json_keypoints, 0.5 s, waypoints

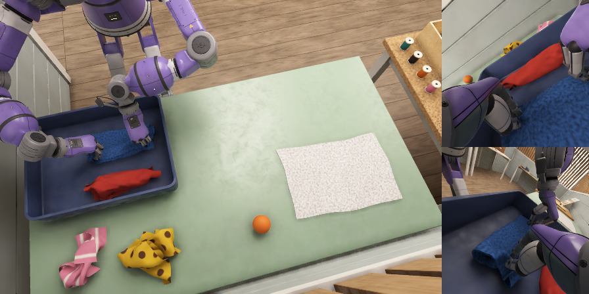R 505 -170 42, 0 0 -100, -19 98 0, 2, tips 24 39 124, 22 57 127, 4 53 125, -12 47 122. L 503 1 43, -1 0 -100, -99 -16 1, 1, tips 9 -32 124, 21 -47 125, 4 -49 126, -13 -48 122. Base. Camera 981 182 1040, -36 9 -93, 24 97 1
{"right": {"points": [505.5, -169.6, 162.2, 507.5, -180.2, 42.2, 503.3, -158.8, 42.2], "thumb": [24.3, 38.5, 124.2], "index": [22.1, 57.3, 127.2], "middle": [4.2, 53.4, 125.1], "ring": [-12.4, 47.5, 121.9]}, "left": {"points": [503.8, 0.9, 162.9, 492.9, -0.4, 43.0, 513.3, 2.9, 42.9], "thumb": [9.4, -32.3, 123.6], "index": [20.8, -47.3, 124.6], "middle": [4.0, -48.6, 126.5], "ring": [-12.9, -47.6, 121.7]}, "base": [0.0, 0.0, 0.000]}

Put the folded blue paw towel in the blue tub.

{"right": {"points": [526.3, -169.6, 151.6, 528.3, -179.6, 31.7, 524.5, -160.0, 31.6], "thumb": [19.7, 71.5, 107.2], "index": [18.6, 31.0, 115.2], "middle": [4.3, 44.7, 120.0], "ring": [-12.3, 48.3, 121.6]}, "left": {"points": [525.2, 1.2, 151.9, 514.9, -0.1, 32.0, 534.6, 3.1, 31.9], "thumb": [18.8, -66.9, 108.3], "index": [18.6, -28.2, 115.0], "middle": [4.9, -37.1, 119.6], "ring": [-12.9, -48.3, 121.7]}, "base": [0.0, -0.4, 0.000]}
